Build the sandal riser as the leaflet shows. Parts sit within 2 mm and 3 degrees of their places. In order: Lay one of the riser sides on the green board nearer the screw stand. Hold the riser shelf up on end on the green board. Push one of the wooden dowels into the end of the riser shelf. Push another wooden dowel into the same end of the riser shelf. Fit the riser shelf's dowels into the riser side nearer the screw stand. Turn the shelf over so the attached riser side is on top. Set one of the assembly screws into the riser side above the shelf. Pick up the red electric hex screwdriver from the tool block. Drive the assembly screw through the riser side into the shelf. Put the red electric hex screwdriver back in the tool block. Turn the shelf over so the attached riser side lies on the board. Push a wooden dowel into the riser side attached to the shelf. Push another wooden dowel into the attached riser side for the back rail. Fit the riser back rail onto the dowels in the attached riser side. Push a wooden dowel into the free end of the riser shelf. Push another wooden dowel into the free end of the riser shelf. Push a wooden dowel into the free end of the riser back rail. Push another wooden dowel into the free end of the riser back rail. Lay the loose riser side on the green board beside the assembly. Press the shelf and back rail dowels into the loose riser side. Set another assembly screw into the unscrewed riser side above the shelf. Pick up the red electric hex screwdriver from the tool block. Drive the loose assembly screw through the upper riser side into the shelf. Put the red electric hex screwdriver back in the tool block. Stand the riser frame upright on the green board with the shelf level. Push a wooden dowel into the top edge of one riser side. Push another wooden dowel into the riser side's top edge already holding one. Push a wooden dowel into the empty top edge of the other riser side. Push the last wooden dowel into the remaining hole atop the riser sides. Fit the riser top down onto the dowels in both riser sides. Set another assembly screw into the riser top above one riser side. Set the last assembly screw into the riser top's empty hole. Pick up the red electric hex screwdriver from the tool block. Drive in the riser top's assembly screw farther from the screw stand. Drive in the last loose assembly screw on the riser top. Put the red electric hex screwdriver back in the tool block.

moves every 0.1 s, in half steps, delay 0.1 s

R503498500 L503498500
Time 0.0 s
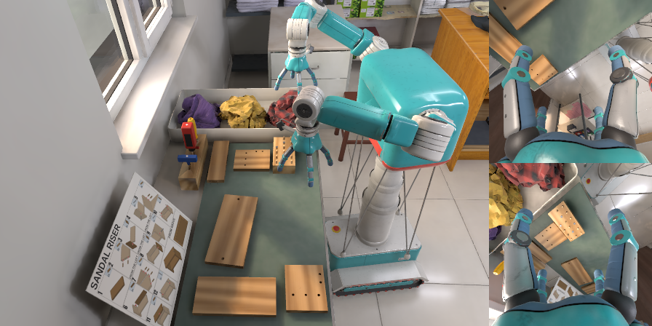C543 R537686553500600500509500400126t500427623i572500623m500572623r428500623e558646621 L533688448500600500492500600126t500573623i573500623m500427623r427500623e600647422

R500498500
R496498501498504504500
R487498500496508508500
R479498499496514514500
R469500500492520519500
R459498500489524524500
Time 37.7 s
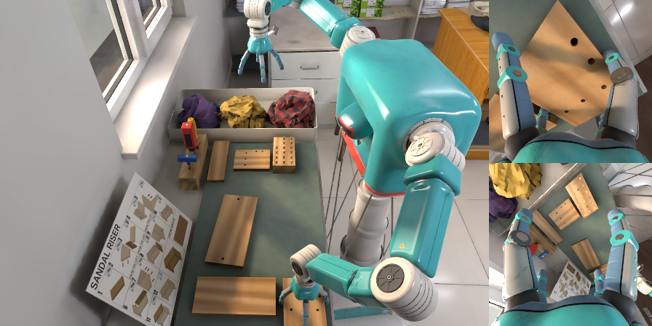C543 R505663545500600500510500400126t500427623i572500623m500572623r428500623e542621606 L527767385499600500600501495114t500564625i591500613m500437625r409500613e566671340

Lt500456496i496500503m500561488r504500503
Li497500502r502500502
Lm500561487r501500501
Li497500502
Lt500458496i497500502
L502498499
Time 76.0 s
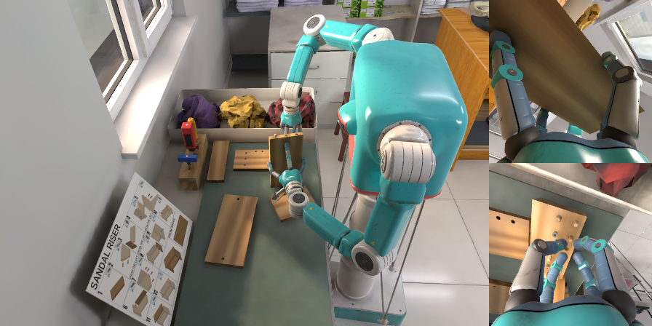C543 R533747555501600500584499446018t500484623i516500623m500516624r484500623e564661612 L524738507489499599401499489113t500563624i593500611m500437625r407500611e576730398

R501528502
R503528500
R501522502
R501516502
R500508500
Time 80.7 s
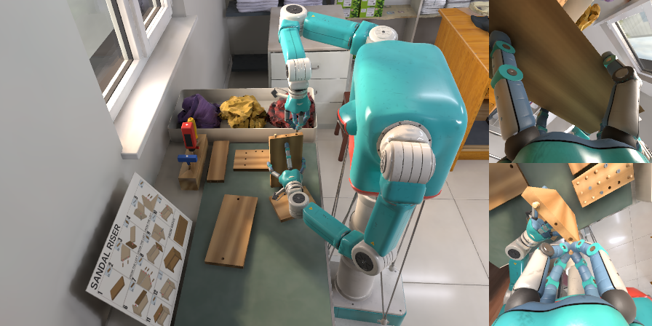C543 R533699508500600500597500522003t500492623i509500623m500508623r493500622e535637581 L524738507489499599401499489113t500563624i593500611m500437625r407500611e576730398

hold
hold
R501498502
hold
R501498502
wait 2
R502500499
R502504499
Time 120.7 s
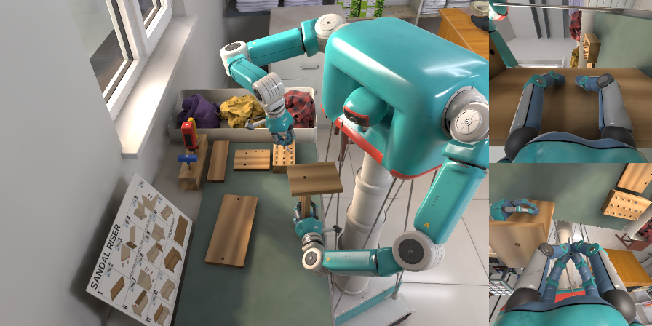C543 R522688475521597508558481579001t500493622i507500622m500508622r493500622e485650541 L533739453492498600570571507019t500518621i520500622m500486622r487500621e592697378

R554468399491498523500i483498489r515498491
R547496412489498524500i483498489r515498491
R537518431491498523500i483498489m501483489r515498491
R521524459494500515500i483498489m501483489r515498491
R507520484i483497489m501483489r515497491
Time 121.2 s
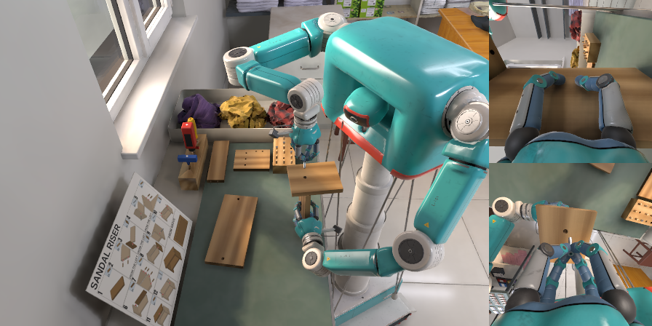C543 R534686452501600501559498581001t500493622i507500622m500508622r493500622e489640511 L533739453492498600570571507019t500518621i520500622m500486622r487500622e592697378

R500510497498500501500i483497489m501483489r515497491
Ri483497489m501483489r515497491
R501498502i483497489m501483489r515497491
Ri483497489m501483489r515497491
Ri483497489m501483489r515497491
R498502501i483497489m501483489r515497491
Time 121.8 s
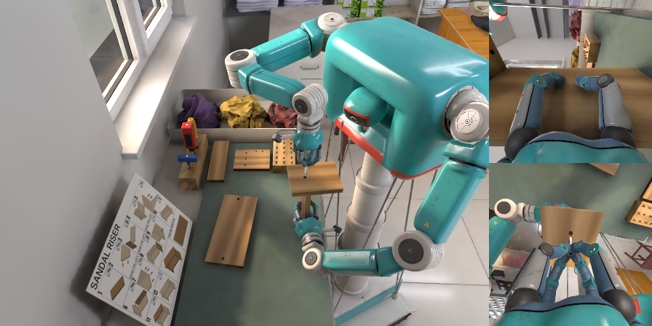C543 R534688451500600500559500581001t500493622i507500622m500508622r493500622e490641508 L533739453492498600570571507019t500518621i520500622m500486622r486500622e592697378

R498506501i483497489m501483489r515497491 Li458499463m500541457r538499464
R500512500499500498500i483497489m501483489r515497491
R500516500i483497489m501483489r514497491
R498518501i483497489m501483489r514497491
R500520503i483497489m501483489r514497491
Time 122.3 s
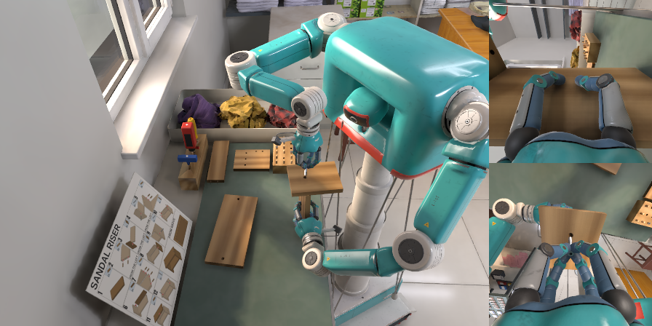C543 R534691451501600500559500581001t500493622i507500622m500508622r493500622e490643509 L533739453492498600570571507019t500518621i520500622m500486622r487500622e592697378

R501522502i483497489m501483489r514497491
R501522502i483497489m501483489r514497491
R500518500i483497489m501483489r514497491
R501512502i483497489m501483489r514497491
Ri483497489m501483489r514497491
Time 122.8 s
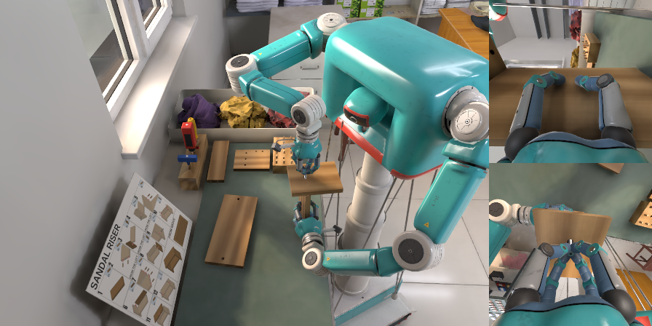C543 R534697451501600500559500581001t500493622i507500622m500508622r493500622e490647509 L533739453492498600570571507019t500518621i520500622m500486622r487500622e592697378

Ri483497489m501483489r514496491
Ri483497489m501483489r514496491
Ri483496489m501483489r514496491
Rt500509495i487498492m501487492r511497494
Rt500503498i495499498m500495498r504499498
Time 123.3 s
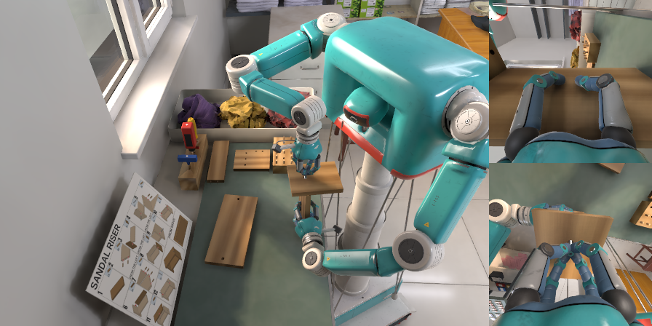C543 R534697451501600500559500581001t500493622i507500622m500508622r493500621e491647509 L533739453492498600570571507019t500518621i520500622m500486622r486500622e592697378

Rt500499500i501500500m500501500r499500500
Rt500498500i502500500m500502500r498500500
Rt500497500i503500500m500503500r497500500
Rt500496500i504500500m500504500r496500500
Rt500486500i513500500m500513500r487500500
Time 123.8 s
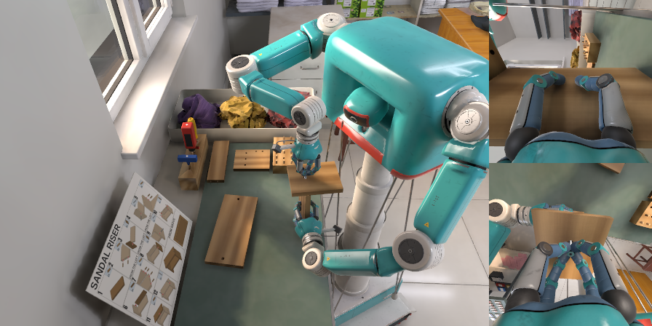C543 R534697451501600500559500581006t500491622i510500622m500510622r490500622e491647509 L533739453492498600570571507019t500518621i520500622m500486622r487500622e592697378

Rt500479501i521500501m500521501r479500501
Rt500474501i527500501m500527501r473500501
Rm500520501
hold
Rm500505500
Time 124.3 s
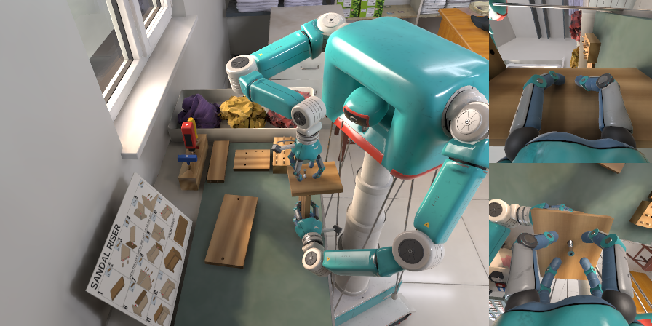C543 R534697451501600500559500581057t500464623i534500623m500534623r466500623e491647509 L533739453492498600570571507019t500518621i520500622m500486622r487500622e592697378

Rr498500500
hold
Rm500501500
hold
hold
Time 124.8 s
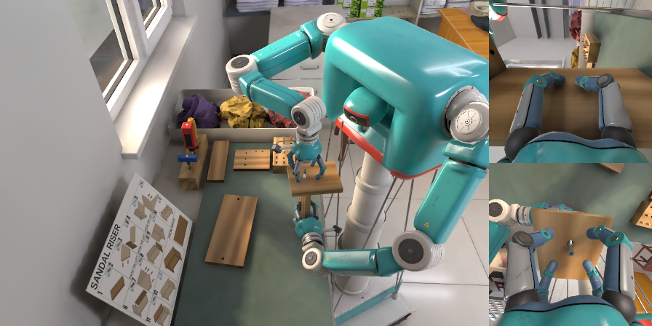C543 R534697451501600500559500581065t500461623i540500623m500539623r461500623e491647509 L533739453492498600570571507019t500518621i520500622m500486622r487500622e592697378

R500492500
R498482501
R491464508500498500500
R478448518500496497500 Lt500472480i458499462m501541456r538499464
R454438535502492493500
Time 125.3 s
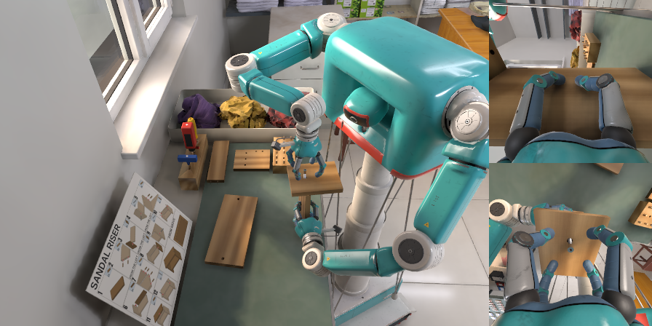C543 R533694451501600500559500581065t500461623i540500623m500539623r461500623e490645510 L533739453492498600570571507019t500518621i520500622m500486622r486500622e592697378

R431438554504488489500
R415450570504486489500
R405464580504484489500
R401476584504484489500
R399488585502486490500
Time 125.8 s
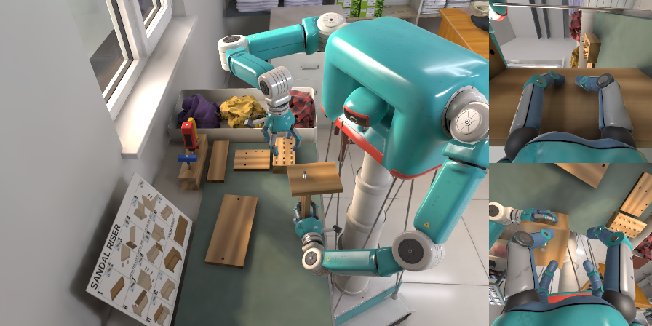C543 R515680466509600503549493587065t500461623i540500623m500539623r461500623e483638532 L533739453492498600570571507019t500519621i520500622m500486622r487500622e592697378

R399498585504486492500
R399506585504486492500
R399512585502488493500
R400518587502488496500
R402522588502486496500
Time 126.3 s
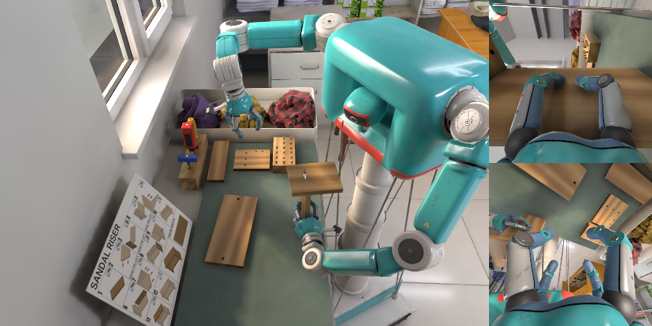C543 R487680489517598507538488592065t500461623i540500623m500539623r461500623e485637557 L533739453492498600570571507019t500519621i520500622m500486622r487500622e592697378

R403526587502486496500
R405532586502486496500
R408538586502486496500
R408540586503486497500
R410544586503486497500
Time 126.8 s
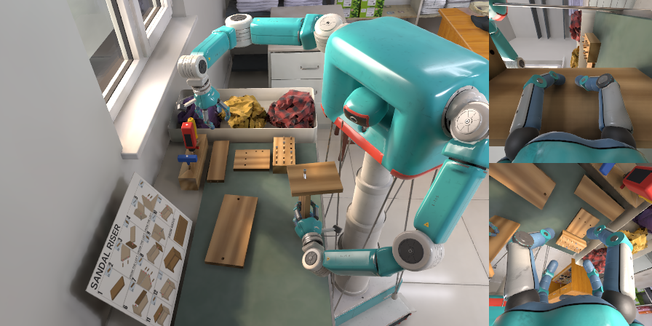C543 R461688512520597510526485595065t500461623i540500623m500539623r461500623e488638569 L533739453492498600570571507019t500519621i520500622m500486622r487500622e592697378

R413550584502486499500
R418556583502486499500
R424558580502486499500
R431558574502486499500
R450546556502488499500
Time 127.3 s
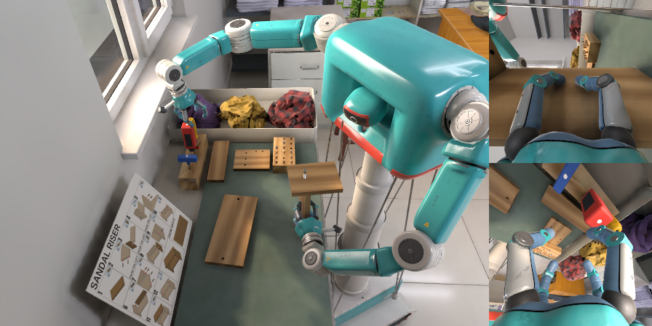C543 R438702535521597514514483598065t500461623i540500623m500539623r461500623e488642566 L533739453492498600570571507019t500519621i520500622m500486622r487500622e592697378

R469530535501492502500
R485512517501496502500 Li458499462m501541455r538499464
R495502507 Li458499462m501541455r538499464
Li458499462m501541455r538499464
Li458499462m501541455r538499464
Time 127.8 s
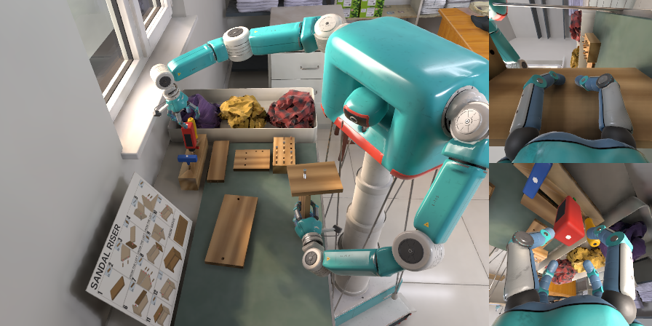C543 R430710544521596516507482598065t500461623i540500623m500539623r461500623e486646560 L533739453492498600570571507019t500519621i520500622m500486622r487500622e592697378

Li458499462m501541455r538499464
Li458499462m501541455r538499464
R503502500 Li458499462m501541455r538499464
R503506500 Lt500472481i458499462m501541455r538499465
R503516500
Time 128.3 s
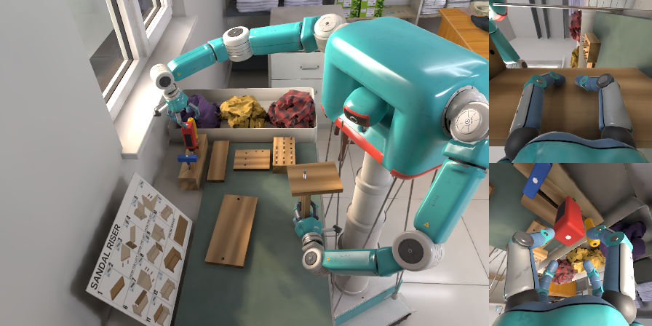C543 R430710544520596517507482598065t500461623i540500623m500539623r461500623e486646560 L533739453492498600570571507019t500519621i520500622m500486622r487500622e592697378

R504526502
R507536502
R510542502
R507548502
R504550502500500503500
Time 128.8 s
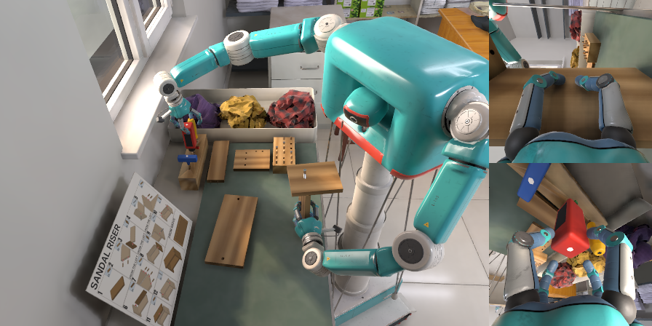C543 R432718544521596516507482598065t500461623i540500623m500539623r461500623e487650560 L533739453492498600570571507019t500519621i520500622m500486622r487500622e592697378

R504552502
R501550502
R501542502
R500528500
R501514502
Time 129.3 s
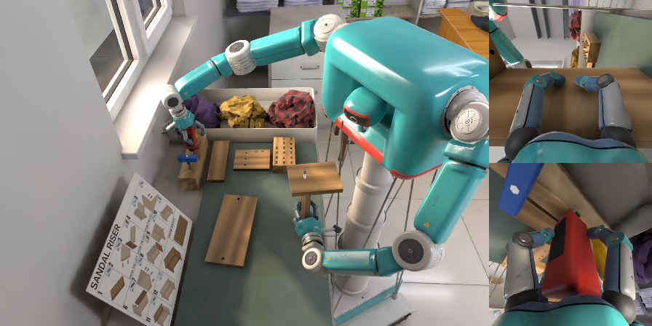C543 R432732544520597516508482598065t500461623i540500623m500539623r461500623e488657555 L533739453492498600570571507019t500519621i520500622m500486622r487500622e592697378

hold
R501502502
hold
hold
R501500502t500505500m500495500r505500500 Li458499462m501541455r538499465
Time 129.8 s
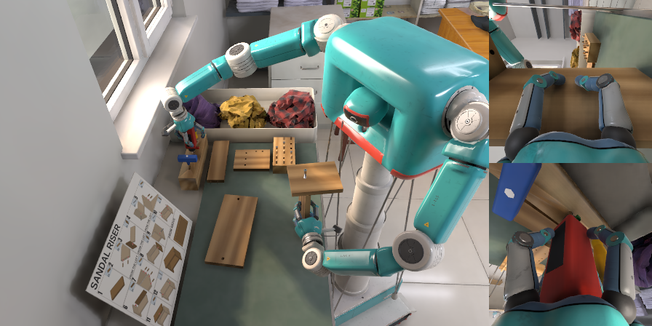C543 R432734544519597516508482598065t500461623i540500623m500539623r461500623e488658554 L533739453492498600570571507019t500519621i520500622m500486622r487500622e592696378

Li458499462m501541455r538499465
Rt500505500m500495500 Li458499462m501541455r538499465
Rt500501500m500495500r505500500 Li458499462m501541455r538499465
Ri499500500m500495500r505500500 Li458499462m501541455r538499465
Rm500495500r505500500 Li458499462m501541455r538499465
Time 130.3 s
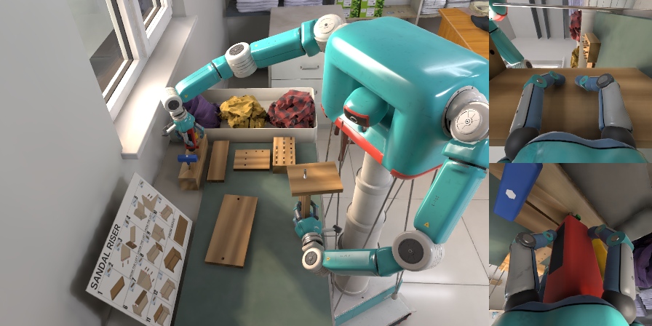C543 R432734544519597516508482598056t500465624i541500623m500534623r465500623e488658554 L533739453492498600570571507019t500519621i520500622m500486622r487500622e592697378

Rm500495500r505500500 Li458499462m501541455r538499465
Rm500495500r505500500 Li458499462m501541455r538499465
Rm500495500r505500500 Li458499462m501541454r538499465
Rm500495500r505500500 Li458499462m501541454r538499465
Rm500495500r505500500 Li458499462m501541454r538499465
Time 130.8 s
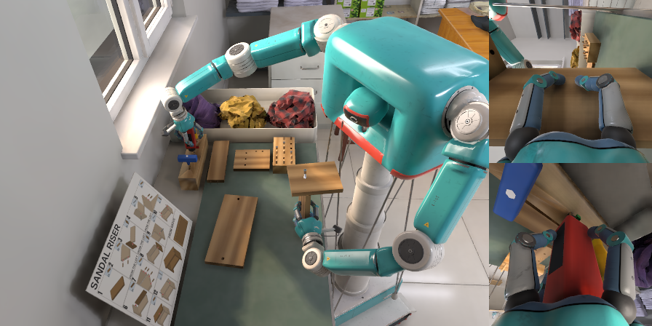C543 R432734544519597516508482598050t500464624i541500623m500527623r473500623e488658554 L533739453492498600570571507019t500519621i520500622m500486622r487500622e592697378

Rm500495500r505500500 Li458499462m501541454r538499465
Rm500495500r505500500 Li458499462m501541454r538499465
Rm500495500r505500500 Li458499462m501541454r538499465
Rm500495500r505500500 Li458499462m501541454r538499465
Rm500495500r505500500 Li458499462m501541454r538499465
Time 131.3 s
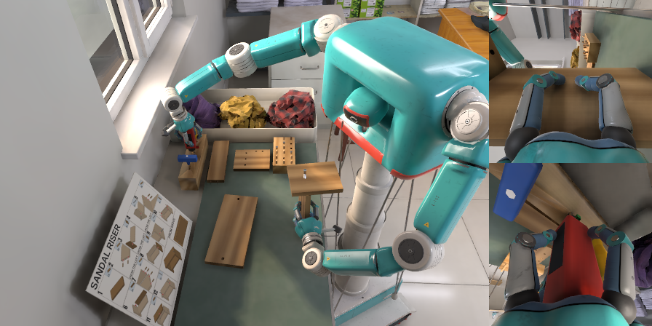C543 R432734544519597516508482598043t500464624i541500623m500521623r479500623e488658554 L533739453492498600570571507019t500519621i520500622m500486622r487500622e592697378

Rm500494500r505500500 Li458499462m501541454r538499465
Rm500500499r505500500 Li458499462m501541454r538499465
Rr505500500 Li458499462m501541454r538499465
Rr505500500 Li458499462m501541454r538499465
Rr505500500 Li458499462m501541454r538499465
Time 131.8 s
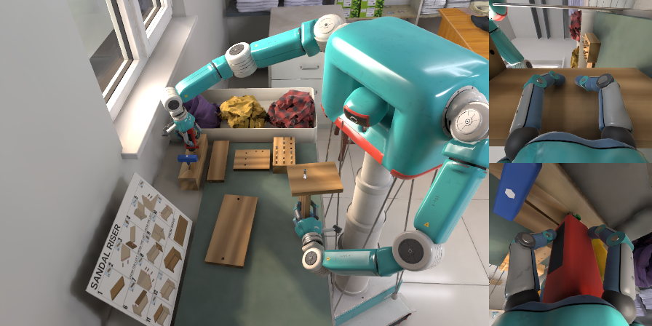C543 R432734544519597516508482598042t500464624i541500623m500519623r486500623e488658554 L533739453492498600570571507019t500519621i520500622m500486622r487500622e592697378

Rt500509498i488500498m500488496r510500495 Li458499462m501541454r538499465
Rt500523492i468500489m500470482r527500480 Li458499462m501541454r538499465
Rt500534483i452500475m500459465r539500461 Li458499462m501541454r538499465
Rt500536480i450500471m500458461r540500457 Li458499462m501541454r538499465
Li458499462m501541454r538499465
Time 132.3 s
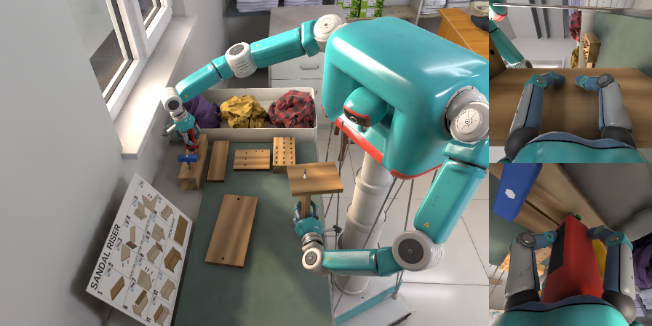C543 R432734544519597516508482598037t500466623i539500623m500516622r489500623e488658554 L533739453492498600570571507019t500519621i520500622m500486622r487500622e592697378

Ri452500472 Li458499462m501541454r538499465
Li458499462m501541454r538499465
Li458499462m501541454r538499465
Li458499462m501541454r538499465
Li458499462m501541454r538499465
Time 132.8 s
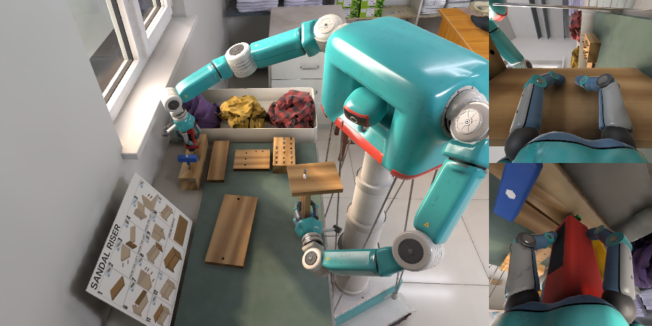C543 R432734544519597516508482598036t500467622i538500622m500516622r489500623e488658554 L533739453492498600570571507019t500519621i520500622m500486622r487500622e592697378

Li458499462m501541454r538499465
Li458499462m501541454r538499465
Li458499462m501541454r538498465
R503494503 Li458499462m501541454r538498465
R503486503 Li458499462m501541454r538498465
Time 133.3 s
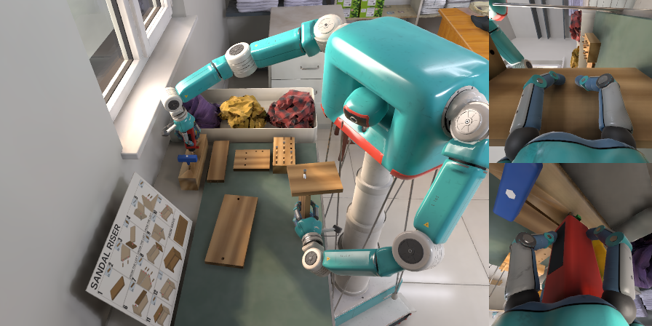C543 R432734544519597516508483598036t500467622i538500622m500516622r489500623e488658554 L533739453492498600570571507019t500519621i520500622m500486622r487500622e592697378

R500470503 Li458499462m501541454r538498465
R500450500 Li458499462m501541454r538498465
R500436500 Li458499462m501541454r538498466
R500432500 Li458499462m501541454r538498466
R500432500 Li458499462m501541453r538498465
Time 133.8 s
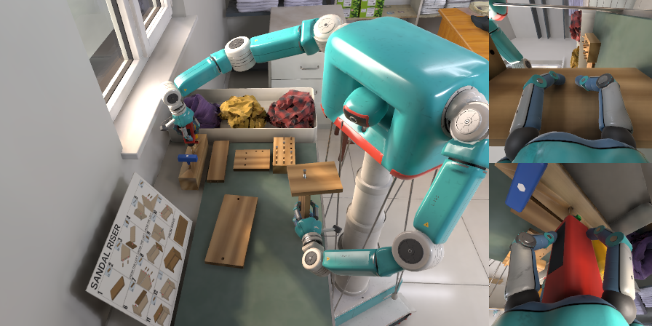C543 R432726544519597516508482598036t500467622i538500622m500516622r489500623e488653559 L533739453492498600570571507019t500519621i520500622m500486622r487500622e592696378

R499434498 Li458499462m501541453r538498465
R499448498 Li458499462m501541453r538498465
R500464500 Li458499462m501541453r538498465
R500480500 Li458499462m501541453r538498465
R500490500 Li458499462m501541453r538498465
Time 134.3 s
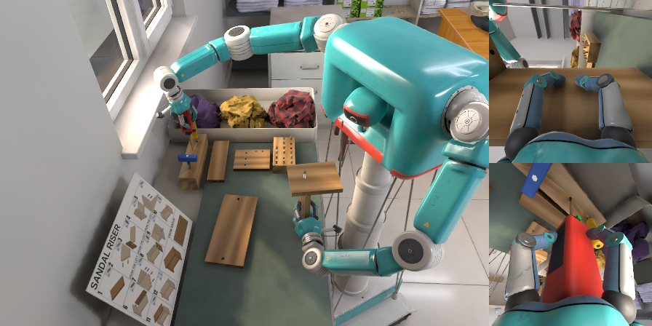C543 R432712544519597516508482598036t500467622i538500622m500516622r489500623e487646564 L533739453492498600570571507019t500519621i520500622m500486622r487500622e592696378

Li458499462m501541453r538498465
Li458499462m501541453r538498465
Li458499462m501541453r538498465
R508490494 Li458498462m501541453r538498465
R519480482 Li458498462m501541453r538498465
R536462462 Li458498462m501541453r538498465
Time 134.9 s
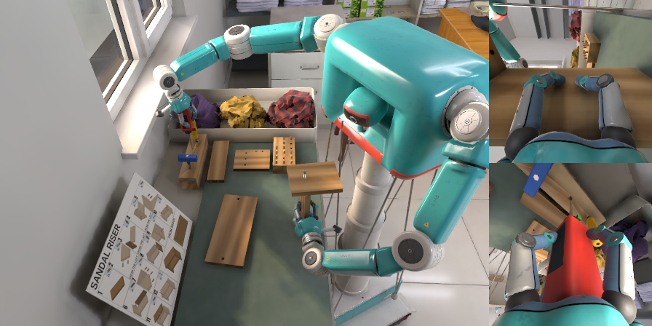C543 R433711543520597516508482598036t500467622i538500622m500516622r489500623e487646564 L533739453492498600570571507019t500519621i520500622m500486622r487500622e592696378

R556444442500500497500 Li458498462m501541453r538498465
R568430429 Li458498462m501541453r538498465
R574424424500502497500 Li458498462m501541453r538498465
R578422421 Li458498462m501541453r538498465
R579424420e495462494 Li458498462m501541453r538498465
